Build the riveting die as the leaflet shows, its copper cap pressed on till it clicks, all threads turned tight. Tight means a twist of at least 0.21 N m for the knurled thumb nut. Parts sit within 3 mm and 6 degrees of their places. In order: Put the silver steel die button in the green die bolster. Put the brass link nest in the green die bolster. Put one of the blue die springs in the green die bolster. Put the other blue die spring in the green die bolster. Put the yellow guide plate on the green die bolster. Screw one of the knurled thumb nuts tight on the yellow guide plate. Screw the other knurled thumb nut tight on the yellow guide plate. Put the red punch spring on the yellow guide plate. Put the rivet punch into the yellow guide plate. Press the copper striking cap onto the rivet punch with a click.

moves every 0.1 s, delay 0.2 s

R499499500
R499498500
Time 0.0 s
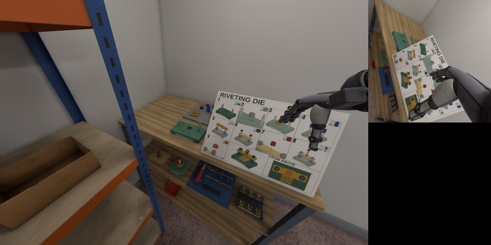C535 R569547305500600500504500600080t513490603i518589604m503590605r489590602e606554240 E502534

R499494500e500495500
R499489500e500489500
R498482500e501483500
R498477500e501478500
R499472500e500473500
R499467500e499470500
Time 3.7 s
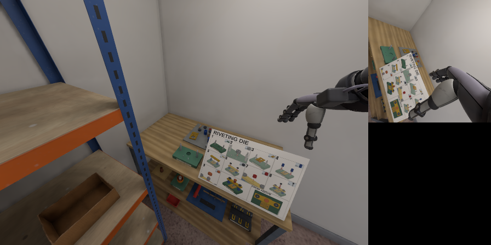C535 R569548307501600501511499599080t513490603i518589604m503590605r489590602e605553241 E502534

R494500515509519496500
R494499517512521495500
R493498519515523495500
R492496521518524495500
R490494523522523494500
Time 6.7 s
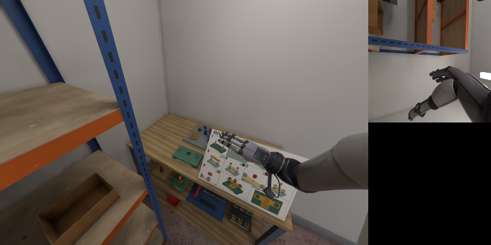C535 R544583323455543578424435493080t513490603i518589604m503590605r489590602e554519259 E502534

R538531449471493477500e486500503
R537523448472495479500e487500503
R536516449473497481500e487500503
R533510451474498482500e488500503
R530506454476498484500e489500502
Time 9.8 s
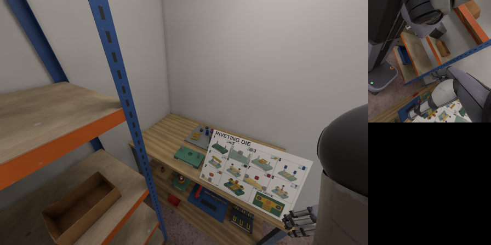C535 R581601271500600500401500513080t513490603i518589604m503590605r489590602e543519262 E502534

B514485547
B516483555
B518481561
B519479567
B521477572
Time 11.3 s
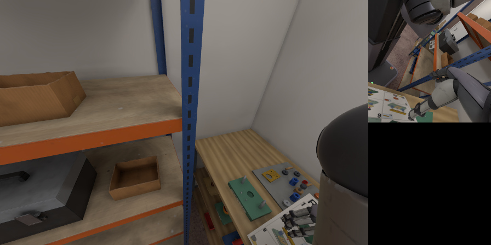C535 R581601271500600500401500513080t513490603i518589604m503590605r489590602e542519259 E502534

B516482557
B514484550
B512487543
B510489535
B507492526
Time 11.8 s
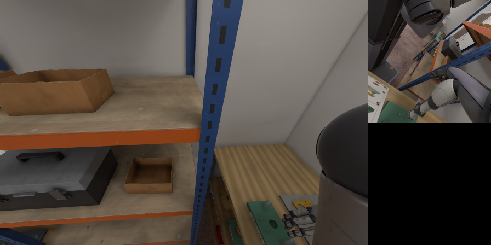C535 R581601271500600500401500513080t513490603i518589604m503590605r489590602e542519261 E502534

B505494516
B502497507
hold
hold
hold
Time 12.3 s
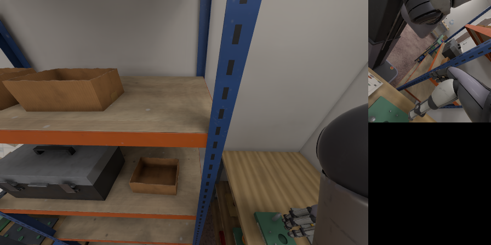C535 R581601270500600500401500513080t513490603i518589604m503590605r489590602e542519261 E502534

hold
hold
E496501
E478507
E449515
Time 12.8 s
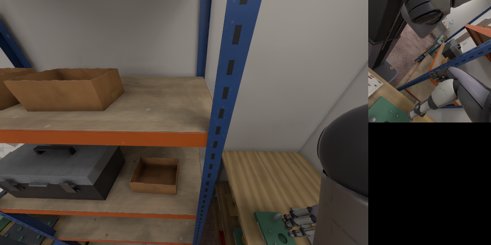C535 R581601271500600500401500513080t513490603i518589604m503590605r489590602e542519262 E502534

E416525
E386534
E364541
E353544
E354544
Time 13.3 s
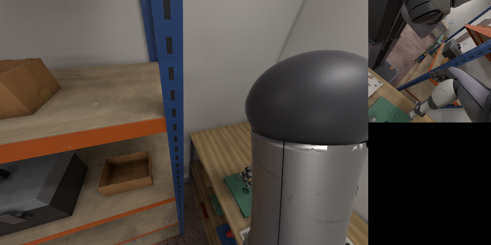C541 R559598297500600500403500475080t513490603i518589604m503590605r489590602e526516274 E481541

E366540
E389534
E420524
hold
hold
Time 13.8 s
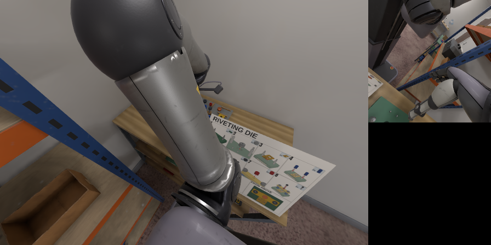C554 R497593319500600500444500417080t513490603i518589604m503590605r489590602e488512280 E439553

hold
hold
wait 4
Rr500497501
Ri501500500m501500500r500480500
Ri502500500r501451484
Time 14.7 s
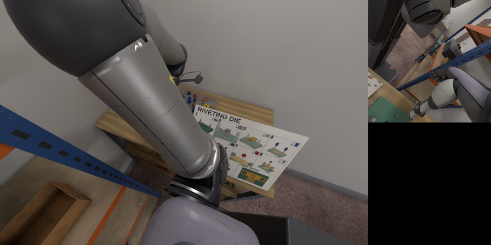C556 R488592318500600500454500411080t513490603i518589604m503590605r489590602e483511279 E433555

Rm502500500r502448462
Rr502465456
Rr501489471
Rr501499488
Rr500500495
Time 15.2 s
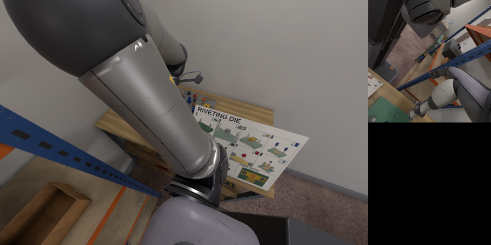C556 R488592318500600500454500411080t513490603i520589604m505590605r491533565e483511279 E433555

R500501501500499500500t500505501i500491501m500494500r500500496
R500507508500497500500t500512501i500485501m500488500e491507512
R501515518500493500500i500486501m500488500e486514524
R502524531500489500500t500513500i500489500m500488500e487519539
R504532540500485500500t500512500i500489500m500488500
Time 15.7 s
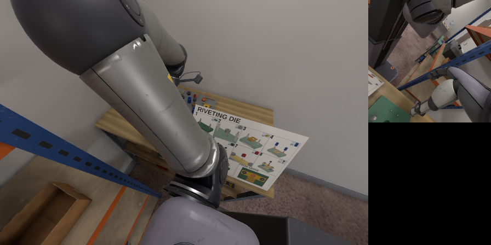C556 R488594320500600500456500410070t513497605i520578606m505582605r491533556e482512281 E433555

R507538546500483500500t500513500i500490500m500488500
R511540547501481500500t500506500i500496500m500495500
R515541545501481500500t500504500i500497500m500495500
R520542543501480500500t500499500m500499500e500541546
R525542541501480500500t500509499i500494499m500495499r500501499e493549541
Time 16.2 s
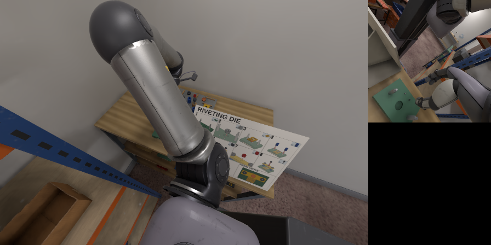C556 R491609338500600499479499402041t513512604i520565606m505567605r491533556e479522301 E433555

R530543538501480500500t500503500i500499500m500498500e492553536
R534542534501481500500t500511499i500495499m500494499e496554532
R537543531501482500500t500498500i500502500m500500501e503552529
R537544527501483500500m500501500r500500501e506551524
R533543521501485500500e510546521
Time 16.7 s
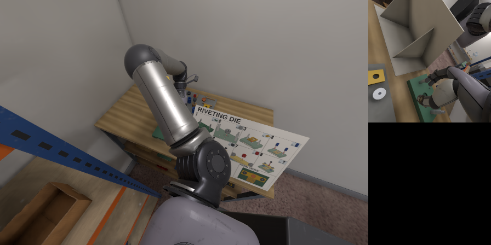C556 R503629356500600499508499400029t513519604i520561605m505562605r491534555e477543320 E433555

R523538514501489500500
R514531508501493500500
R507522503
R503516500
R501510499
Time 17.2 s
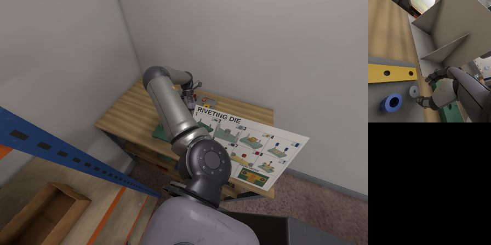C556 R515646364500600499526499404036t513515604i520563605m505564605r491534556e481562328 E433555

R499506499
hold
hold
hold
R500504499
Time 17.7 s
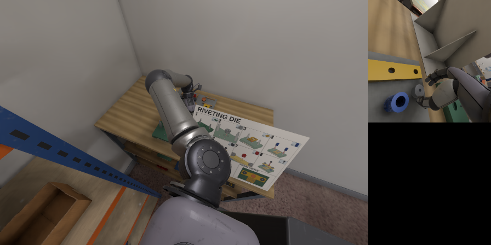C556 R515650364500600500527500404036t513515604i520563605m505564605r491534556e482566329 E433555

R501508499501500500500
R501512499
R500513499
R500511498
R500508498
hold
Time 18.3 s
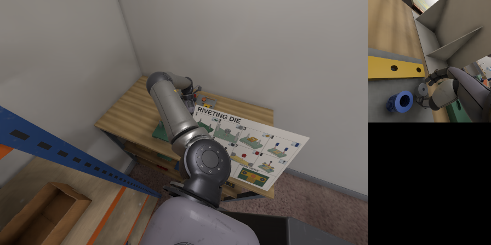C556 R515654365500600500527500404036t513515604i520563605m505564605r491534556e482568330 E433555

R500501499
hold
hold
Rt500505500i500496500m500495500
hold
Ri500496500
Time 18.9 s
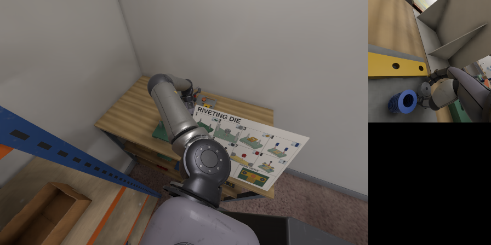C556 R515656364500600500527500404034t513516604i520563605m505563605r491534556e483570330 E433555

Rt500504500i500496500m500495500
Ri500496500m500495500
Rt500499500i500501500m500501500
Rt500504499i500499499m500499499r500500499
Rt501510498i500496499m500497498r500500497
Rt501514497i499493499m500494498
Rm500494498
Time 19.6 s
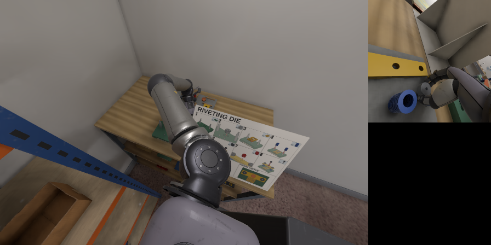C556 R515656364500600500527500404026t513520604i520558605m505558605r491534555e483570330 E433555

R500497499i499493498m500493498r500500498
R500492499t501513497r500500498
R498485497500502500500r500500498
R495479495500504500500r500500498
R490476491500509500500
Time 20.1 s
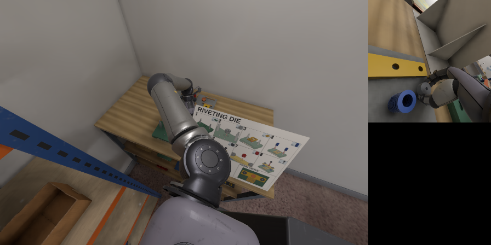C556 R515655364500600501527501404023t513521604i520557605m506557605r491534552e483569330 E433555

R484478486500515500500r500500498
R480482483500519500500
R477486481500521500500r500501498e494481493
R477489481500522500500
R476491481500522500500
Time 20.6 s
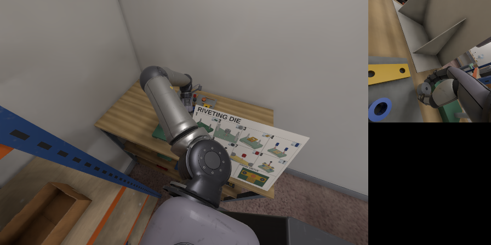C556 R509646360500600501508501400023t513521604i520557605m506557605r491534549e479561327 E433555

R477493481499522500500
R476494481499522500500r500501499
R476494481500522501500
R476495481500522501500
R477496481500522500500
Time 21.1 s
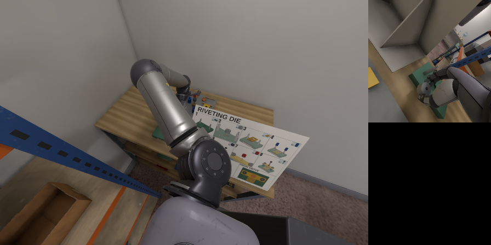C556 R497643351500600500470500405023t513521604i520557605m506557605r491536547e475553323 E433555

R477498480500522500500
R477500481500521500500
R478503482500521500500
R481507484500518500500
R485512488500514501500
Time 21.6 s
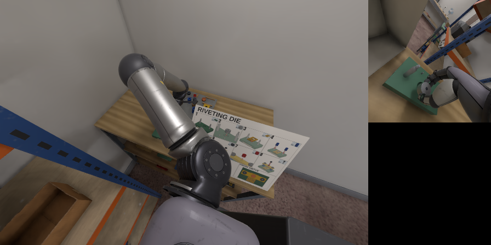C556 R487643343501600500440501420023t513521604i520557605m506557605r491536547e472547318 E433555

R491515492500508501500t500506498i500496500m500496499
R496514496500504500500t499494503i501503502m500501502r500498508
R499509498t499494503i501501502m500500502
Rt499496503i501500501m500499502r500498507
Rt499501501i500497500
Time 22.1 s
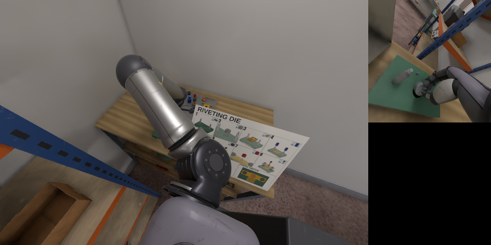C556 R483648340500600500430500429007t513532602i520552604m505551604r492535551e471548317 E433555

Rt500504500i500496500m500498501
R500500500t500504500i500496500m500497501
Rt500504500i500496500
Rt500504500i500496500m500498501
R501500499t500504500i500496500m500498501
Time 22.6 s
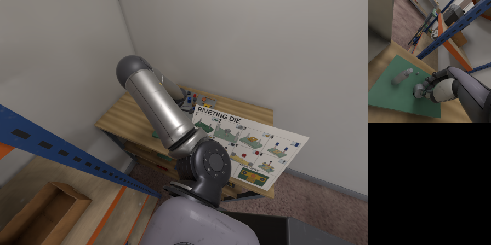C556 R482648340500600500430500429002t513532604i520548605m505546604r491534555e471549318 E433555

Ri500496500m500498501
Rt500499500i500498500m500502501
R501497500t500488500i500512500m500514501
R501492499t500483500i501517500m500522501
R500483499i500515500m500520500
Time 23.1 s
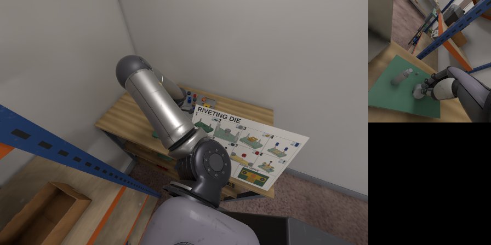C556 R482648340500600500430500429000t513534605i520544605m505544604r491534555e471549318 E433555

R500475498m500508500
R500474499i499503500m500499500
R500477499
R500484499
hold
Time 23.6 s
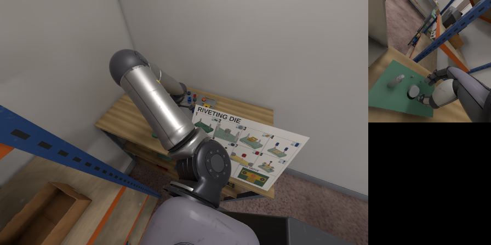C556 R483640340500600500430501429030t513518605i520560605m505562605r491534555e470544315 E433555

hold
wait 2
Rt500498500i500502500m500499500
Rt500491501i499510502m499489493
Rt500481501i497520501m499478477
Rt500476499i495522499m500478468
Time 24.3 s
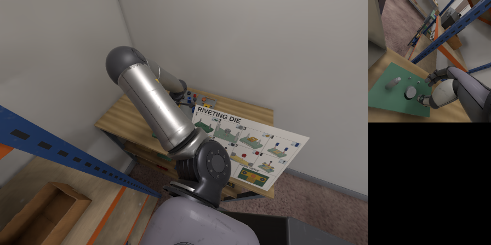C556 R483637339500600500430500429032t513516605i520563606m505558604r491534555e470542313 E433555

Rt500479498i494519497m501488469
Rm501498481
Rm501499491
Rm500499495
Rm500499496
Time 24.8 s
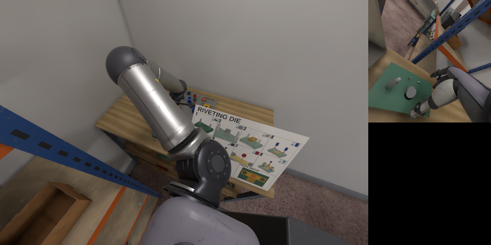C556 R483637339500600500430500429060t513490604i514588604m505538567r491534555e470542313 E433555

hold
hold
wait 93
R497499498498500499500t500510501i499489501
R493500497497501498500t500516501i499483501
R485503495497505497500t500515501i500484501
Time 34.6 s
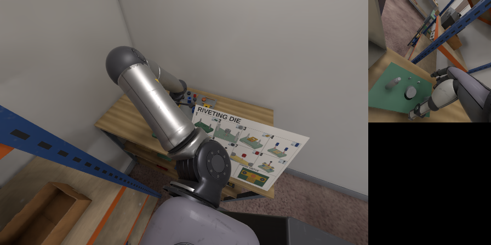C556 R483637339500600500430500429060t513490603i513589604m505537562r491534555e470542313 E433555

R478507493498509498500t500512500i500487500
R474510492501514500500i500494500
R475512493504517503500t500507500i500496500
R478512494508518506500t500505500i500496500
R483512495511517508500t500502500i500499500
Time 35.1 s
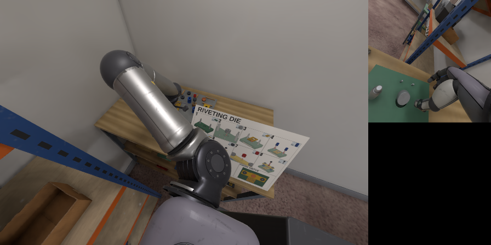C556 R475640337503600497422500438031t513509604i512568605m505537562r491534555e467543311 E433555

R487510496513516508500t500502500i500496500
R489509496514515507500t500501500i500501500
R491507496515514506500t499500500
R492506496516514506500t500499500
R494505497517513506500
